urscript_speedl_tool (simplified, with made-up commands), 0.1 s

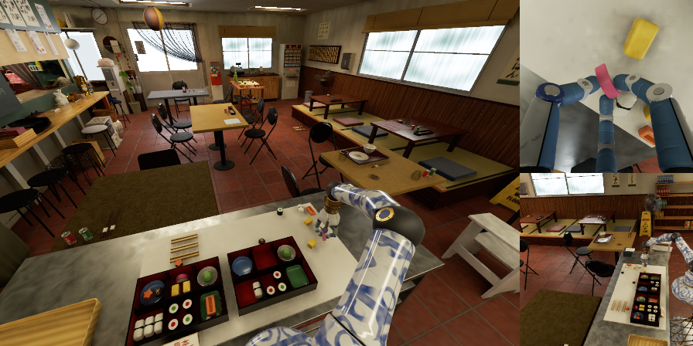R 297 729 605, 0 100 1, -54 -1 84, 18, tips 0 -16 146, 16 9 147, -14 8 146. Base. Camera 1598, 0 55 84, 100 0 0

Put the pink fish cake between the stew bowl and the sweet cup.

speedl(in_tool([0.217, 0.077, -0.072, -0.04, 0.00, -1.35]), a=5)
rq_move(249)
set_thumb([0.000, 0.000, 0.000])
set_index([0.000, 0.000, 0.000])
set_middle([0.000, 0.000, 0.000])
set_base([0.000, 0.000, 0.00])
